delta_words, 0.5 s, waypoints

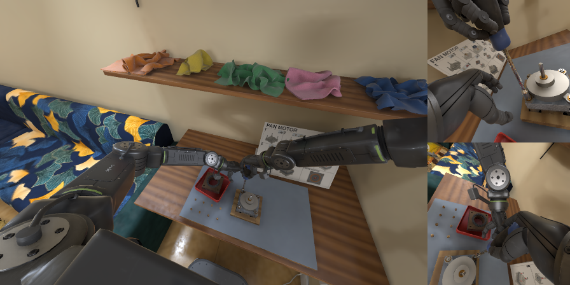R 135 511 320, -5 99 -12, -63 6 77, 17, tips 13 23 104, 20 49 105, 4 56 105, -9 36 47, -18 35 43. L 119 626 368, 28 94 -18, -93 22 -29, 49, tips 13 -8 104, 20 -70 106, 5 -70 105, -8 -34 55, -18 -33 50. Base. Camera 753, 0 71 70, 100 0 0

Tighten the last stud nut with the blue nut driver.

R right 1 down 2 cw 13 tipleft 1 close 15t500521493i499496499m500484492r500500500l500500500 L away 1 tipaway 0 open 1t500500500i500500500m500500500r500500500l500500500 B500500500
